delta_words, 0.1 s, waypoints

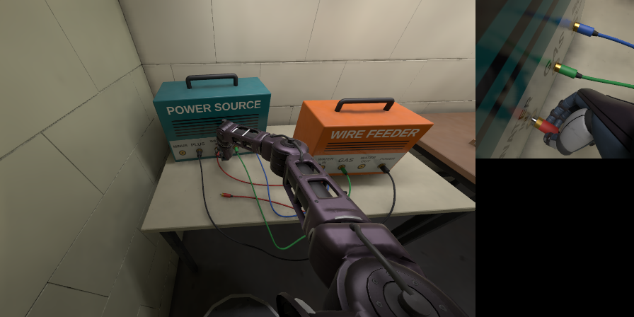R -95 505 573, -70 64 31, 70 71 11, 10, tips 11 28 104, 19 51 105, 5 51 105, -8 35 48, -18 35 43. Base. Head -24 43. Camera 1363, 0 68 73, 100 0 0

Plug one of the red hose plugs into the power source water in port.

R right 2 up 1 away 2 tipaway 1 ccw 1 close 10t504519492i499490496m500491496r500499500l501499501 B500500500 E500501
